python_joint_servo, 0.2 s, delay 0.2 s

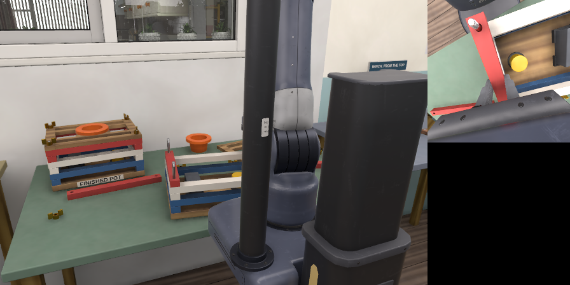R joints 14 16 119 0 45 -5, 341 -72 149, 0 0 -100, 16 99 0, 26. Torso joints 499. Base. Camera -546 417 549, 88 -33 -34, -35 -94 0
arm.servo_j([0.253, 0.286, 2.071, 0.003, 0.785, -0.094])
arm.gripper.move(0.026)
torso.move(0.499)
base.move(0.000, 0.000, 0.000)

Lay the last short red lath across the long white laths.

arm.servo_j([0.254, 0.351, 2.092, 0.003, 0.699, -0.104])
arm.gripper.move(0.041)
